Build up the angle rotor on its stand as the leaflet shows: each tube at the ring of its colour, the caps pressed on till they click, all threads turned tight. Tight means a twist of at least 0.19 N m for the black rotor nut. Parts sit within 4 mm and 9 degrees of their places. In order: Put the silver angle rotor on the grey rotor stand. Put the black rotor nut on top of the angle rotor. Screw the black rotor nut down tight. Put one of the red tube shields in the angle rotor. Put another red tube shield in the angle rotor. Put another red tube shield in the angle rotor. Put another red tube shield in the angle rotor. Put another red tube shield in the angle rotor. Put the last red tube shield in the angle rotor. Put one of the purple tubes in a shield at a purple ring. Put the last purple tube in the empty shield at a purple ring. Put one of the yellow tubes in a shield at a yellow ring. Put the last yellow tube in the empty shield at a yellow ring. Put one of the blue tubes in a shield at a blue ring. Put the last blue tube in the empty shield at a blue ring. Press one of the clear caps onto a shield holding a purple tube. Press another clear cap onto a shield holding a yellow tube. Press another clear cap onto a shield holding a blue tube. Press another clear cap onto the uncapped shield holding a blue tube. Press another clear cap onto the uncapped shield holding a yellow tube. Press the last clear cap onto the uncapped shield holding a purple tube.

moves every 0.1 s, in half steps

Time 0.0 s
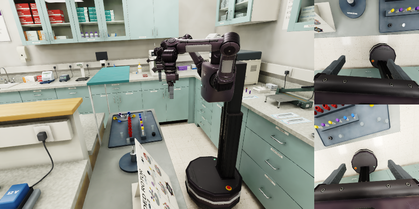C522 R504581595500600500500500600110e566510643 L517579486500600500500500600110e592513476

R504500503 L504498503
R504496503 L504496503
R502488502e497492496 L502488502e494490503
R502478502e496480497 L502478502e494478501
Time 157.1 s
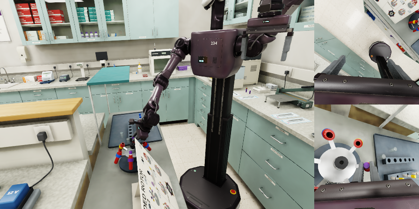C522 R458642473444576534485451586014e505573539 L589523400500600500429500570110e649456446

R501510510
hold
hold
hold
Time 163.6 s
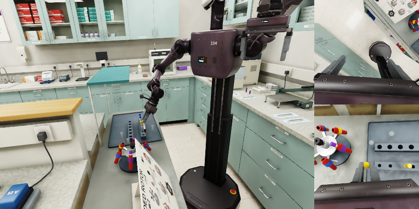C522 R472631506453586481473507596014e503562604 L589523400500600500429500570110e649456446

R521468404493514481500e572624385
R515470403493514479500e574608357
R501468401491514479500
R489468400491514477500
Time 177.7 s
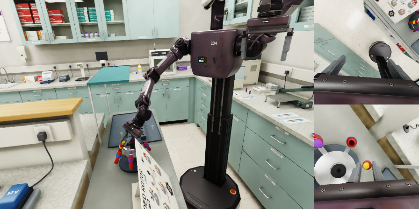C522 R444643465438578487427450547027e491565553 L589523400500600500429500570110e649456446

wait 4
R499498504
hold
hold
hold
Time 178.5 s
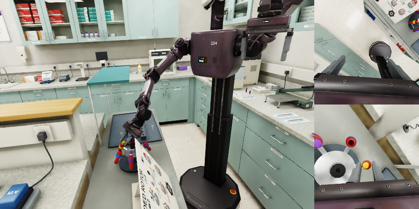C522 R444643465438578487427450547027e490565554 L589523400500600500429500570110e649456446

R512474498
R527452498498502498500
R535446525497510494500
R536450561493518491500
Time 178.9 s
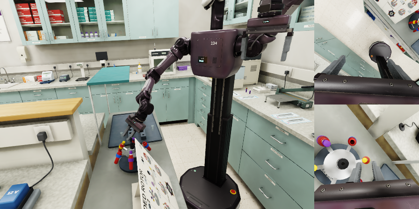C522 R449634468440579489428453552027e491566558 L589523400500600500429500570110e649456447

R528466589491524489500e519522571
R518486603489526488500e526522574
R512500607490526486500e534522577
R509506608492526487500
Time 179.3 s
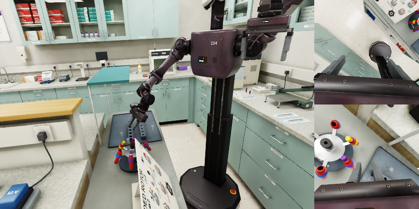C522 R453631490446584493435465568027e497571576 L589523400500600500429500570110e649456446

R510508606492526487500
R510512606492526487500
R510512606492526487500
R510510606492526487500
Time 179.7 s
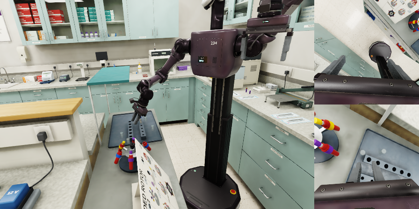C522 R455633513454589496447476581027e507573592 L589523400500600500429500570110e649456446

R510510604491524489500e536490563
R510510604489524488500e532478565
R508510604490526486500e534476561
R510510604492526487500
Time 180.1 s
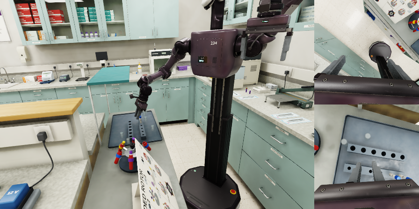C522 R457635536462593497462487592027e516569607 L589523400500600500429500570110e649456446

R510510604492524487500
R510512602492524487500
R511516600491524489500
R511522594491524489500
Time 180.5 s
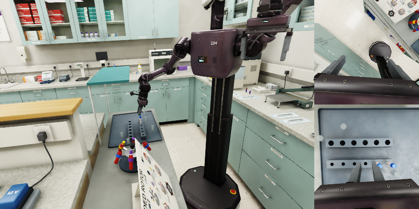C522 R459638556470595497476496597027e525563619 L589523400500600500429500570110e649456446

R510526574493518491500
R505526549497512494500
R503516525
R501504508500502500500
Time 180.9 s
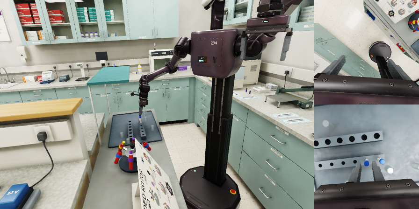C522 R460643567475597496486500599027e531561622 L589523400500600500429500570110e649456446

hold
hold
R504498501
hold
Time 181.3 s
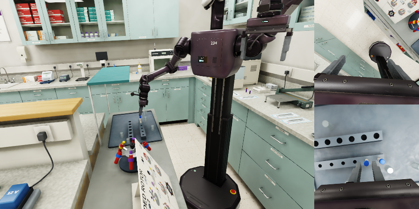C522 R460643568474597496486500599027e532561623 L589523400500600500429500570110e649456446

R504498499
R505500497
hold
R502498500
hold
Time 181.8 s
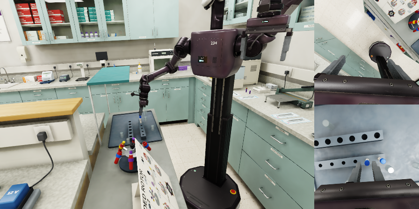C522 R460643567474597497486500599027e532561622 L589523400500600500429500570110e649456446

hold
R502514502
R502530502
R502534502
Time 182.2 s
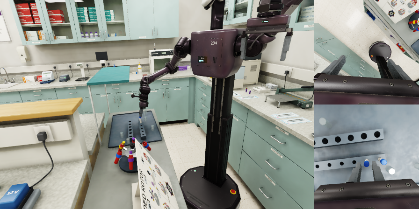C522 R460648567475597497487500599027e532562622 L589523400500600500429500570110e649456446

R502528500
R502518500
R502508500
hold
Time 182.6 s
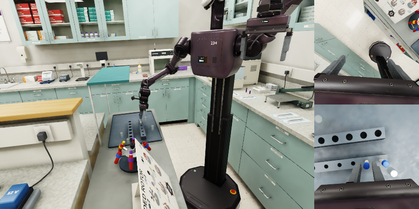C522 R460652567474597497486500599027e532563621 L589523400500600500429500570110e649456446

hold
R502498500500500500480
hold
hold
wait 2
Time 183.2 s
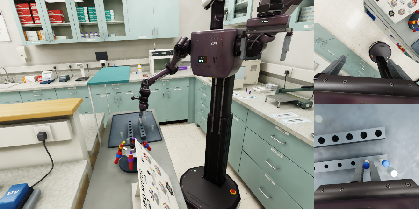C522 R460652567475597497486500599014e532563621 L589523400500600500429500570110e649456446

hold
hold
hold
R504478503
R504458503
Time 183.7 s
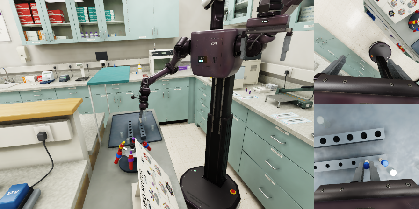C522 R460650567474597496486500599014e532562621 L589523400500600500429500570110e649456446

R504452501
R503452494e489492505
R500450474499498504500
R499450447499494506500
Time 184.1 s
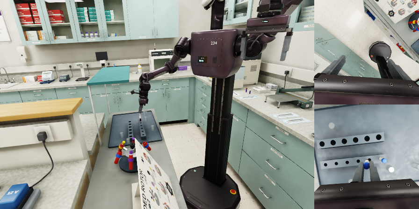C522 R460638563473596496485500599014e531561622 L589523400500600500429500570110e649456446

R499458421497490510500
R499466405496488512500
R500472399496488514500
R500476399494488513500
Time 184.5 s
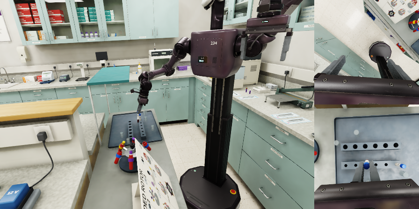C522 R459631545466594492478500597014e524565616 L589523400500600500429500570110e649456446

R500478397494488513500
R500480397496486514500
R500480397496486516500
R500480397494488515500
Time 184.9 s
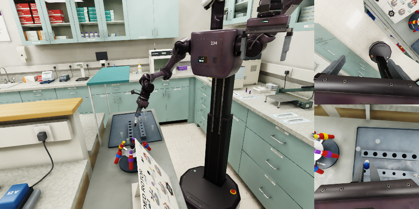C522 R459627519456588484467500594014e517571606 L589523400500600500429500570110e649456446

R500480399494488513500
R500480399494486513500
R500480397494486513500
R500480399494488513500
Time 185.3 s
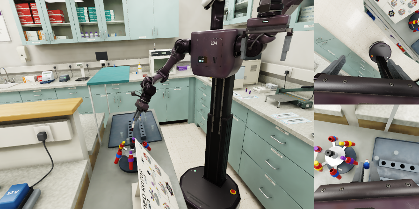C522 R458623496449583477458500591014e509573595 L589523400500600500429500570110e649456446

R500480399494488513500e448490438
R498480397494488515500
R496484398494488513500
R496492398496486514500
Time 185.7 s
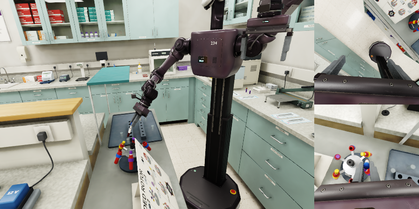C522 R457620476444577470452498587014e499571581 L589523400500600500429500570110e649456446

R492500398496486514500
R485510403494488511500
R482522427495492507500
R482530455497496506500
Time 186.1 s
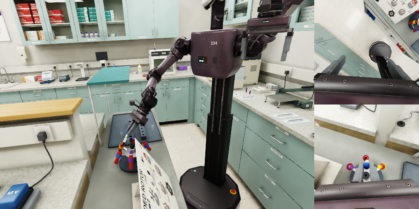C522 R454623454440571464445495583014e493569565 L589523400500600500429500570110e649456446

R489522480
R498506498498498500500
hold
hold
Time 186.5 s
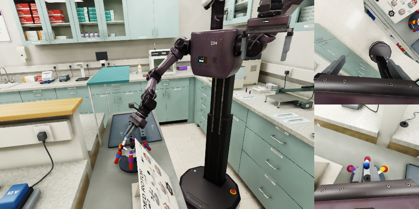C522 R453625453440571463444496583014e493568562 L589523400500600500429500570110e649456446

hold
hold
R500502502
R498500502
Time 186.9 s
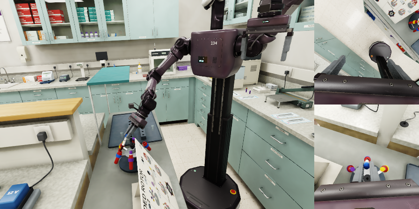C522 R453625453440571463444496583014e493569562 L589523400500600500429500570110e649456446

hold
hold
hold
hold
R498506502
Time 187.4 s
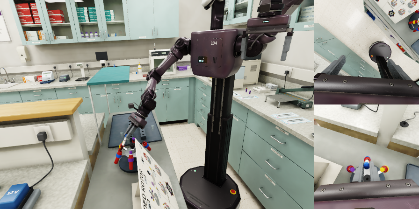C522 R452625453440571463444496583014e493569562 L589523400500600500429500570110e649456446

R494514499500500502500
R492518499
R492518497e496496483
R489522494
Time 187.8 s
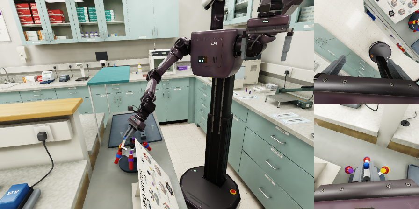C522 R451628452439570463444495583014e493568560 L589523400500600500429500570110e649456446

R487528494
R485532494
R483534492
R483534492
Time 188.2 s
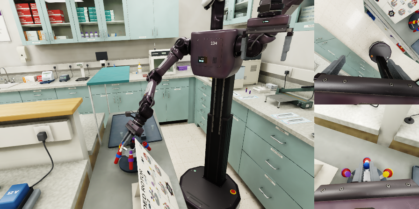C522 R447635450440570463444495583014e494569555 L589523400500600500429500570110e649456446

R485534494
R486528496
R490518497500500500513
R494508499
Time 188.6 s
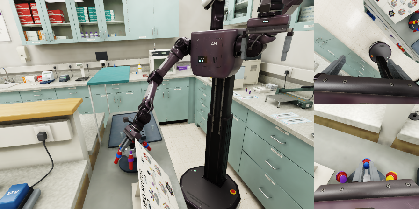C522 R444643448439570463444495583014e496569551 L589523400500600500429500570110e649456447

hold
hold
R500500502
hold
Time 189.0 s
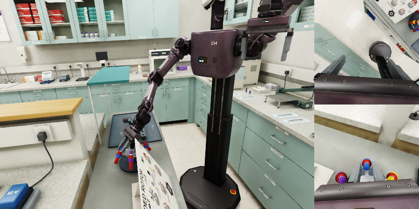C522 R443643448440571463444495583027e496570550 L589523400500600500429500570110e649456446

hold
hold
hold
hold
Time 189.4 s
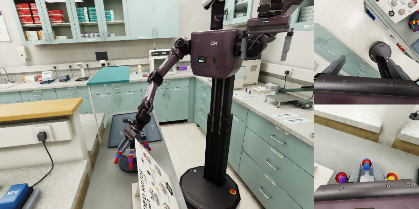C522 R443643448440570463444495583027e496570550 L589523400500600500429500570110e649456447

hold
R501498504
hold
hold
hold
